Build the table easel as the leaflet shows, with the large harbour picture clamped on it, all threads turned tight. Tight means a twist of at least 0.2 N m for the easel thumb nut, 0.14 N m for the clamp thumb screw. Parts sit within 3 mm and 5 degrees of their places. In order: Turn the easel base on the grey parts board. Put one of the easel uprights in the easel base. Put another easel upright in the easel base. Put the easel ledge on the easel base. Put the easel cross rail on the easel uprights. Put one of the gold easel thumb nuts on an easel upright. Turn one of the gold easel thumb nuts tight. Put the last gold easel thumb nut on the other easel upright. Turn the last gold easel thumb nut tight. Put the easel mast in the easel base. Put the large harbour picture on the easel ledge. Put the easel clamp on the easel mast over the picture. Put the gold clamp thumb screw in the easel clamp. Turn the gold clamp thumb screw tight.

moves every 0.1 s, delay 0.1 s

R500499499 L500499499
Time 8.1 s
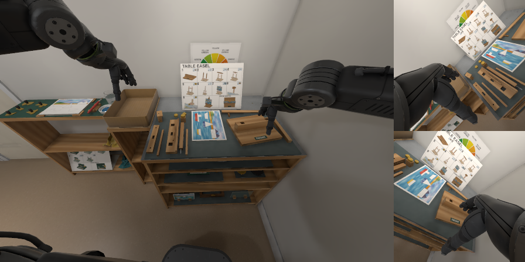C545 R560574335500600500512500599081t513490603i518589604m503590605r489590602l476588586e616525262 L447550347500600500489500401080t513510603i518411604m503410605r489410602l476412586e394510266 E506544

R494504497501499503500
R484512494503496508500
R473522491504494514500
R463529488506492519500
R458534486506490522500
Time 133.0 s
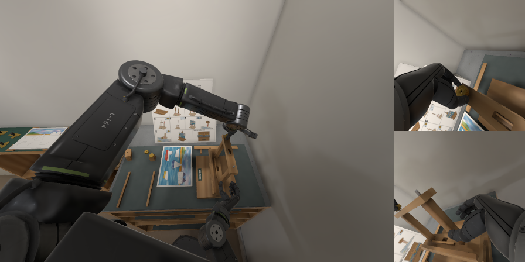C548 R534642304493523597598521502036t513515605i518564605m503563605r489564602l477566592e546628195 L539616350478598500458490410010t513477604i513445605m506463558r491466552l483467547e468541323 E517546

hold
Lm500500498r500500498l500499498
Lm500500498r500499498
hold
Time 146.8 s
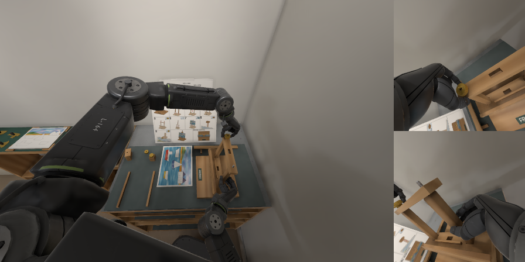C548 R534643311492523597598520503015t512523604i518550606m503551605r489551602l477546592e545629201 L538616350476597499408477469020t513483605i513437606m506463556r492466550l482466545e458546325 E517546

L501499498515439499500t500495500i500504500m500500506r500500505l501501505e528478494
Rt502522492i499487495r500495498 L501498499513448499500t500494500i500506500
L501498499510460499500t500494500i500506500
L500498499507475499500t500495500i500506500
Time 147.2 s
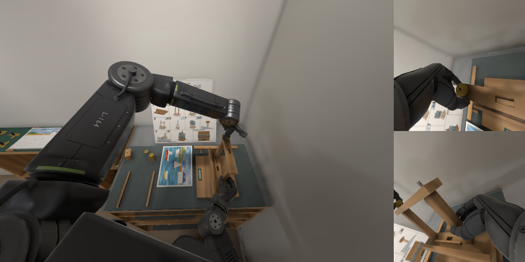C548 R534644312492523597598521503015t512523604i519550606m503551605r489550602l477546592e545629201 L537616350478597499444486419015t513479605i513440606m506464562r492466555l482467550e465541323 E517546

L500499499504487500500t500495500i500506500
Lt500497499i500505499
Lt501489497i501512496m500500498r500500498l500500498
Lt502482494i503518493m500500497
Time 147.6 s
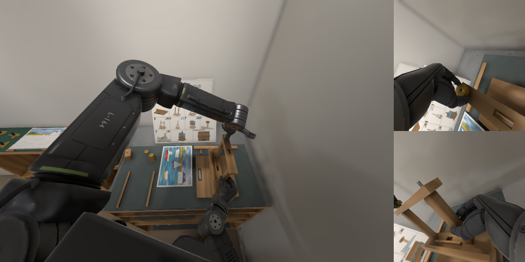C548 R534644311492523597598521503015t513523604i519550606m503551605r489550602l477546592e545629201 L538616350478598500457490410012t512478605i513443606m506463563r492466555l482467550e467541323 E517546

Lt502479493i503519493r500500497
L500499498499502500500t503478492i503520493m500500497l501500498
L500499498497513500500m500500497r500500498
L500499499494526500500t503486496i502514496r500500498l501500498e484501503
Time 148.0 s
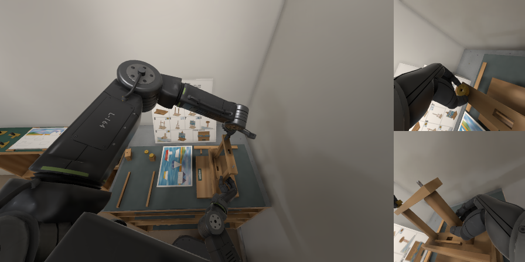C548 R534644311492523597598521503015t513523604i519550606m503551605r489550602l477546592e545629201 L538617350478597499452489413009t512476604i512444605m506463558r492466552l483467547e467541323 E517546

L499499499492536500500t502491498i502510498m500500497r500500498l500500498
L499499499491542499500r500500498
L499499499490544499500t499489497i502512497m500500497r500500498l500500498
L500499499490544499500t499487496i502515495r500500498
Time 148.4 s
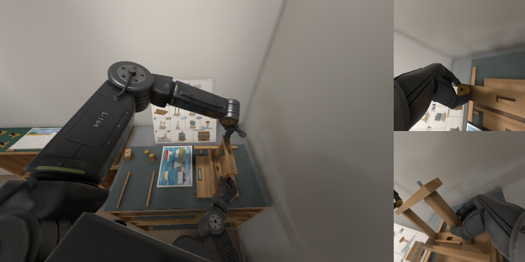C548 R534644311492523597598521503015t513523604i519550606m503551605r489550602l477546592e545629201 L538617350477597499424482438010t514476604i513443606m506463555r492466550l482467545e460543324 E517546

L500499499490544499500t500485495i503517494m500500498r500499498l500499499
L500499499490544499500t500483494i503519493m500499498l500499499
L500499499490545499500t501481493i504521492
L500499498490545499500t501478492i504522491r500499499l500499499
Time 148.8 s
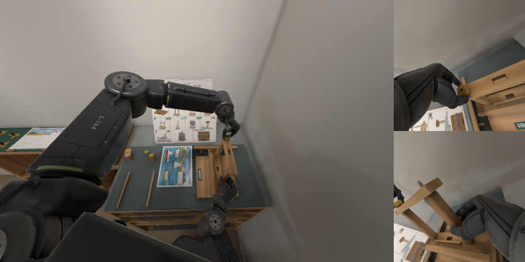C548 R534644311492523597598521503015t513523604i519550606m503551605r489550602l477546592e545629201 L538617350477597499404477481010t513476604i512444605m506462553r492465548l482466544e457550325 E517546

L500499498490545499500i504522492
L500499498490543499500e523521497
L500499497492536499500r499499499l500499500
L500499497494526499500t502484495i501517495
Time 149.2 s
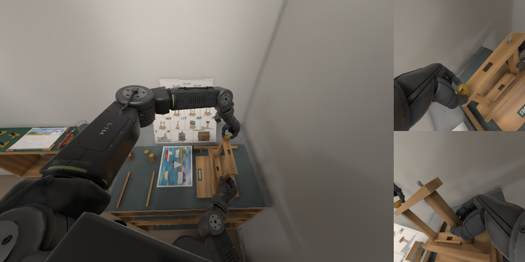C548 R534644311492523597598521503015t513523604i519550606m503551605r489550602l477546592e545629201 L538617350478597499406479527010t511476604i515445605m506462552r492464547l482465543e462557325 E517546

Lt501494499i499506499r500500501l500501500
L500499498499504500500t501501500i500499500r501501500l500501500
L499499499504483500500t501501500i501499500
L499500499509463501500t501501500i501498500
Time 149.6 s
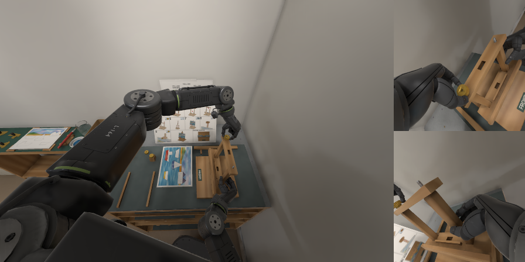C548 R534644311492523597598521503015t513523604i519550606m503551605r489550602l477546592e545629201 L538617350478597499409480536013t511478604i513443606m506462552r492465547l481466543e464558324 E517546

L499499499513448501500t501502500i501498500e474471503
L499499498514441500500t500506500i500495500m500500502r500500501l501500501
L500498498514439499500t500506500m500501505r500501505l500500503e495456497
L500498497514437498500t500504500m500502506r499501504l500501503
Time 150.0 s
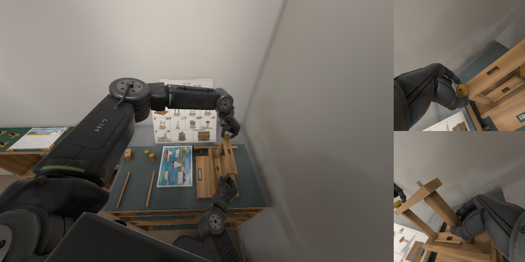C548 R534644311492523597598520503015t513523604i519550606m503551605r489550602l477546592e545629201 L538616350476597500406477477020t512483604i514438606m506463555r492465549l482466544e458548325 E517546

L501499498514437498500i499499500m500501506l500501505
L501499498515438499500t501496500i499504500m499500506r499500505l501501505
L501499499513448499500t500494500i499506500e526497496
L501498500511460499500i500507500r500500503e519509499
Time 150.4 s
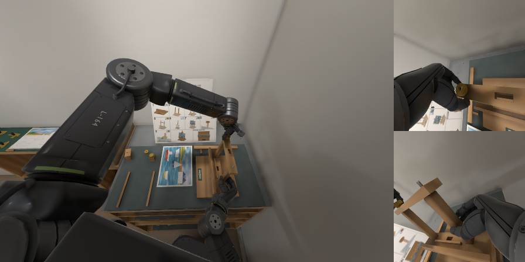C548 R534644312492523597598521503015t513523604i519550606m503551605r489550602l477546592e545629201 L537616350478597499444486419015t512480604i513441606m505464562r491466555l482467550e464539323 E517546

L500498500507475499500t500495500i500507499
Lt500496500i500507499
Rt503522493i498486495m501494498r501495498 L499499499t501496499i500507498
Lt502487496i502514496m500500498r500500498l500500498
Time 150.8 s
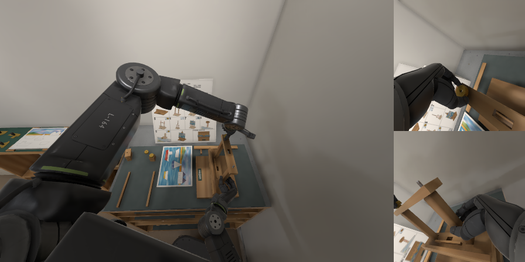C548 R534644311492523597598521503015t513523604i518550606m503551605r489550602l477546592e545629201 L538617350479598500457490410012t512479605i512444606m505464563r491466555l482467550e466542323 E517546

Lt503479493i503521492m500500497
Lt504477492i504522491r500500498
L500499498499502500500t503478492i504523491m500500497r500500498l501500498
L500499498497513500500i504522492r500500498
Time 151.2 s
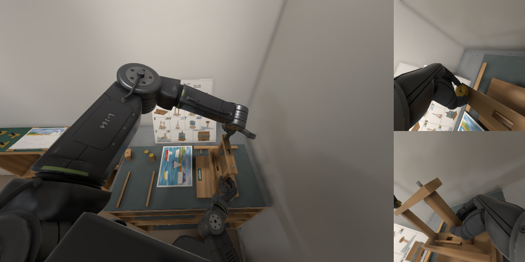C548 R534644311492523597598521503015t513522605i518550606m504550606r489550602l477546592e545629201 L538617350478598500457490410010t512477604i513445605m505464559r491466553l482467548e466542323 E517546

L500499498494526500500m500500497r500500498l501500498
L499499499492536500500r500500498l500500498
L499499499491542500500t502479493i502523491m500500497r500500498
L499499499490543500500
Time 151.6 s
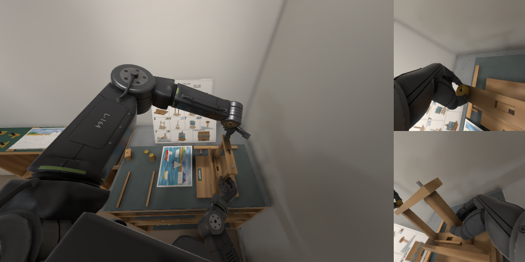C548 R534644311492523597598520503015t513522605i518550606m504550606r489550602l477546592e545629201 L538617350477597499432484429010t513477604i514445606m505463556r492466550l482467546e461544324 E517546

L499499499490544499500m501500498r500499498l500499498
L499499499490544499500
L499499499490545498500m500499498r500499498
L499499499490545499500
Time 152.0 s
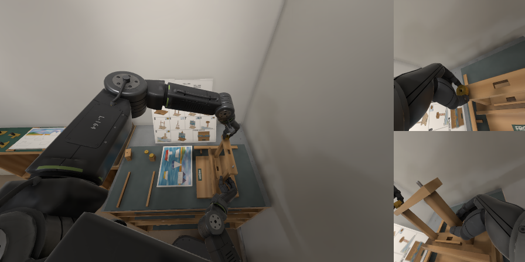C548 R534644311492523597598520503015t513522605i518550606m504550606r489550602l477546592e545629201 L538617350477597499407478469010t514477604i512445605m506463554r492465548l482466544e456549325 E517546

L499499498490545499500e509524501
L499499498490545499500
L500499498490543499500
L500499498492535499500
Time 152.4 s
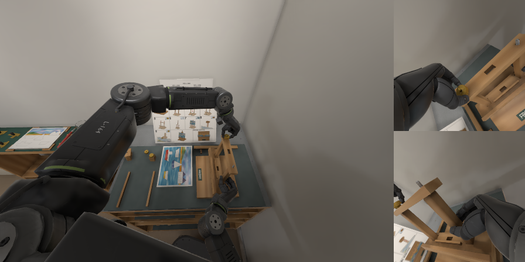C548 R534643311492523597598520503015t513522605i518549606m504550606r489550602l477546592e545629201 L537616350477597500404478517010t514477604i513445605m505463553r492465548l482466544e459556325 E517546

L500499498494526499500t500484495i503517494r500499499l500499499
Lt500494499i501506499r500499500l500499500
L499499498499504500500t500501500i500499500r500501500l500500501
L499499499504483501500t500501500i500499500r500501500l500501501
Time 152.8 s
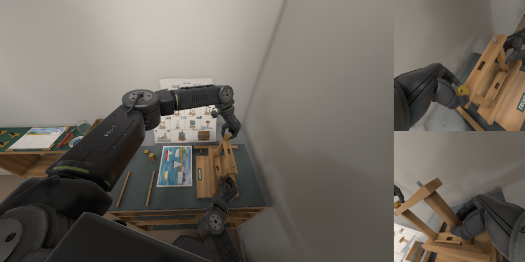C548 R534643311492523597598521503015t513522605i518549606m504550606r489550602l477546592e545629201 L537616350478598499410480539012t514478605i512444606m505463553r492465548l482465544e464559324 E517546

L499500499509464501500t500501500i500498500e477480503
L500499500512448501500t500502500i500498500
L499499499514441500500t500505500i500495500m500500501r500500501
L500499498514438499500i500494500m500501505r500500503l501501502
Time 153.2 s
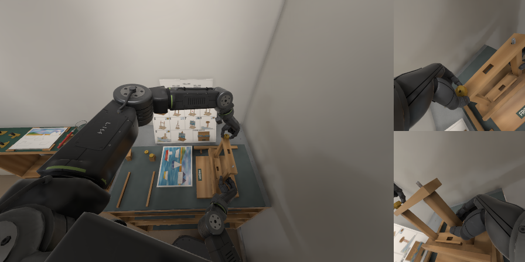C548 R534644311492523597598520503015t513522605i518549606m504550606r489550602l477546592e545629201 L537617350476597500404476485018t514482604i512439606m505463553r492466548l482466544e458553325 E517546

L500499498515437498500t499503500i500496500m500500505r500499504l501502503e506462496
L501498498515437498500i500499500m500500505r500501505l501501504
L501498499515439499500t499496500i500505500m500500506r500501505l500500504
L501498499513448499500t499494500i500507500
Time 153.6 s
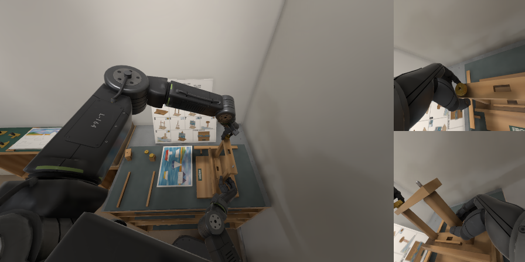C548 R534644312492523597598520503015t513522605i518549606m504550606r489550602l477546592e545629201 L537617350477597499429482432020t513483604i512438606m505463560r492466553l482468548e461542324 E517546

L501498500510460499500t500495500i500507500
L500498499507475499500t500495500i500507500
Lt500496500
L499499499i501506498
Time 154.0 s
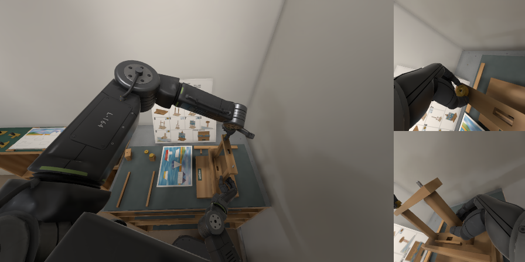C548 R534644311492523597598521503015t513522605i518549606m504550606r489550602l477546592e545629201 L537616350479598500456490411012t512478605i512444606m505463563r492467555l482467550e466541323 E517546

L499499499500498501500t501488496i502514495m500500498r500499499l500500499
Lt503480493i504521492m500500497r500500497l501500498
Lt503477492i504522492
Lm500500497r500500498l501500498
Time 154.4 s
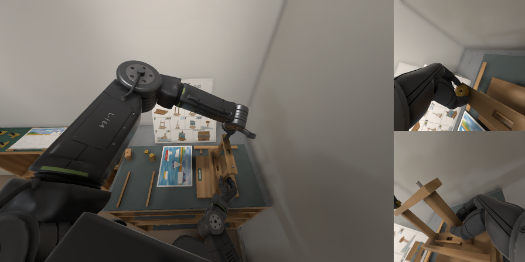C548 R534644311492523597598520503015t513522605i518549606m504550606r489550602l477546592e545629201 L537616350478597499458490410010t513477604i516445606m505463560r492466553l483467548e467541323 E517546

L500499498i501523491m500500497r500500498l500500498
Lr500500498
L500499498500502500500t506478492m500500497r500500498l500500498
L500499498497513500500e492498501
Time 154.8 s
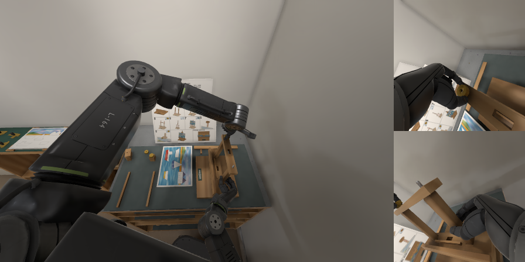C548 R534644311492523597598520503015t513522605i518549606m504550606r489550602l477546592e545629201 L537616350478597499458490410010t511477604i518446606m505463557r492466551l482467546e467541323 E517546

L500499499494526500500t507478492m500500498r500500498l500499498
L499499499492537499500m500500498
L499499499490542499500
L499499498490544499500i499523490m500499498r499499499l500499499
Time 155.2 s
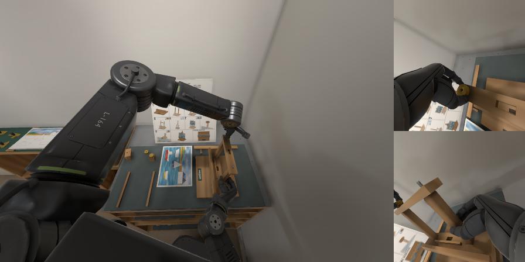C548 R534644311492523597598521503015t513522605i518549606m504550606r489550602l477546592e545629201 L537617350477597499432484429010t514477604i518445606m505463554r492466549l482466544e461542324 E517546

L499499498490544499500
L500499498490544499500
L500499499490544499500t504478492i503522491r500499499l500499499
L500499499490545499500e502527502
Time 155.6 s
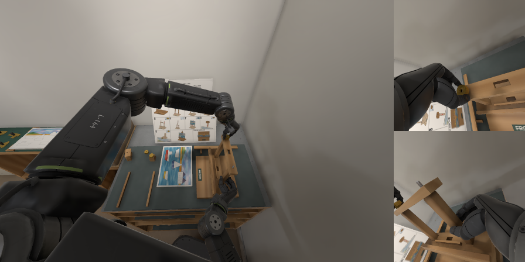C548 R534644311492523597598520503015t513522605i518549606m504550606r489550602l477546592e545629201 L538617350477597499407478469010t517477604i512445605m505462553r491465548l482465543e457548325 E517546

L500499499490545499500
L500499498490545499500t499479493r500499499
L500499497490543499500
L500499497492536499500
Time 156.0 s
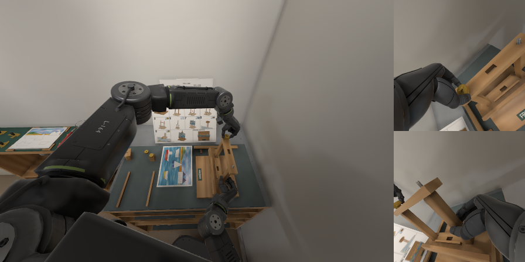C548 R534643311492523597598520503015t513522605i518549606m504550606r489550602l477546592e545629201 L538616350477597499404478517010t518477604i512446605m505462553r492464547l482465543e460555325 E517546

L500499497494526499500t499483495i503516495
Lt500494499i501506499
L499499498499504500500t501500500i500499500
L499499499504483500500t501501500i500499500e488489502
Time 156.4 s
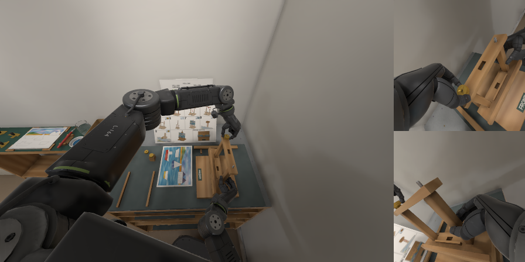C548 R534643311492523597598521503015t513522605i518549606m504550606r489550602l477546592e545629201 L538616350478598499410480539012t517479605i512445606m505462553r492464547l482465543e464559324 E517546

L499500499509464501500t501501500i500498500
L499499499512448501500t501502500i500498500
L499499498514441500500t500505500i500494500m500500501r500501501l500500501
L499499498514438499500t497505500m500501505r500501503e494457497
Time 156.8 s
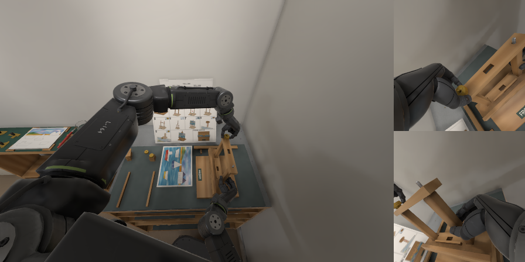C548 R534644311492523597598520503015t513522605i518549606m504550606r489550602l477546592e545629201 L537617350476597500403476494017t518481605i512441606m505462553r492464547l482465543e458551325 E517546

L500499497515437498500t496503500m500502506r500501506l501502504
L501499497515437498500t496501500m500501506r500501505l501502505
L501498498515438499500t497495500i500505500m500500505r500501506l501502506
L501498500513448499500t498493500i500507500l500501504e525497496
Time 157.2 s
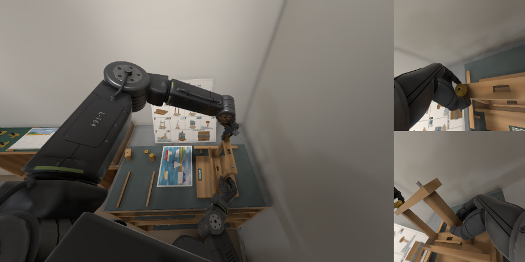C548 R534644312492523597598520503015t513522605i518549606m504550606r489550602l477546592e545629201 L537617350477597499428482432019t514483605i512438606m505464560r492466553l482467548e462540324 E517546

Rt502523492i499487494m500495498r501496499 L501498500510459499500i500507500e519510499
L501498500507475499500t500495500i501508500
L500499499t500499499i500504499
Lt501491498i501511497r500500499l500500499
